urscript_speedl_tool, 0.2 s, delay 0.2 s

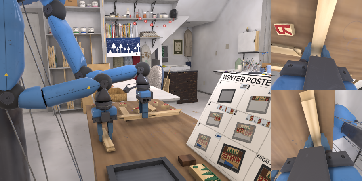R -134 324 822, 0 100 0, -95 0 -30, 29. L 30 291 1027, 0 100 0, 25 0 -97, 36. Base. Camera 339, -1 16 99, 100 3 0

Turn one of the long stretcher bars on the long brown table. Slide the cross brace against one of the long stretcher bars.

speedl(in_tool([0.000, 0.000, 0.000, 0.00, 0.00, 0.00]), a=5) # right
rq_move(255) # right
speedl(in_tool([0.025, 0.043, -0.027, -0.01, 0.01, 1.15]), a=5) # left
rq_move(186) # left
set_base([0.000, 0.000, 0.00])
